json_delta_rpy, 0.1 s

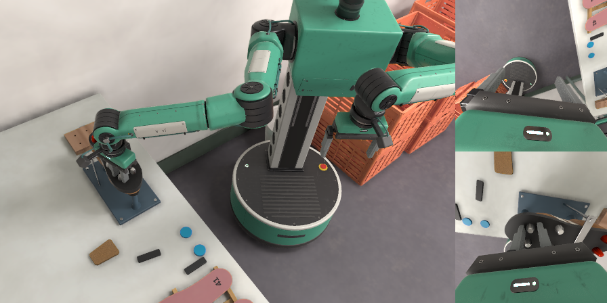R 497 -699 173, 0 0 -100, -58 -82 0, 27. L 570 -98 386, 0 0 -100, 0 -100 0, 110. Base. Camera 1189 -475 1125, -64 8 -77, 3 100 7

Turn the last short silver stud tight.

{"right": {"position": {"x": -0.3, "y": 0.0, "z": 3.7}}}
